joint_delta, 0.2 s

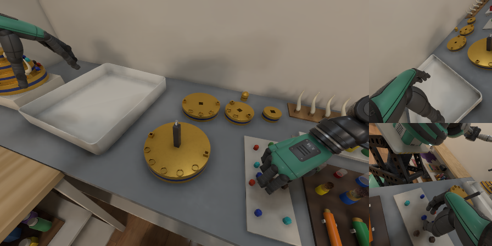R joints 79 92 -71 130 122 -71 -73, 337 -235 47, 0 0 -100, -24 97 0, 24, tips 15 27 124, 24 67 125, 6 66 125, -10 40 66, -21 39 59. L joints 124 71 -90 96 106 -71 -12, 563 303 223, 0 0 -100, -79 61 0, 96, tips 15 12 123, 21 -106 124, 4 -106 125, -13 -107 122, -28 -104 102. Torso joints 148. Base. Head -3 31. Camera 200 -5 406, 70 -4 -71, -5 -100 1

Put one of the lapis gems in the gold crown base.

R489497492497490512492496t500503500i500497500m500497500r500500500l501500500 B500500500
